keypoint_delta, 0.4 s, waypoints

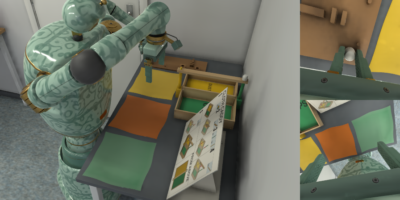R 20 573 813, 0 100 0, -40 0 -92, 110. L 0 942 1446, 24 97 -7, -27 0 -96, 23. Base. Camera 971, 0 66 75, 100 0 0

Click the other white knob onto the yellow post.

R500500500 L500496500506499521495499479 B500500500
